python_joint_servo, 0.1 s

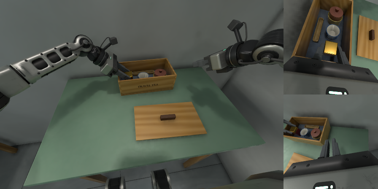R joints 73 87 -74 125 -111 42 25, 473 -295 158, 71 29 -64, 37 -93 0, 10. L joints 74 24 -77 70 -70 61 -55, 544 -6 80, 1 -71 -71, -100 -1 0, 40. Torso joints 326. Base. Head -9 49. Camera 117 -12 417, 65 -10 -75, -15 -99 0
right.servo_j([1.275, 1.510, -1.297, 2.185, -1.930, 0.739, 0.438])
right.gripper.move(0.010)
left.servo_j([1.298, 0.422, -1.346, 1.216, -1.226, 1.063, -0.956])
left.gripper.move(0.040)
torso.move(0.326)
base.move(0.000, 0.000, 0.000)
head.move(-0.149, 0.851)

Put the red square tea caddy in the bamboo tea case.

left.servo_j([1.291, 0.421, -1.347, 1.212, -1.227, 1.059, -0.962])
left.gripper.move(0.032)
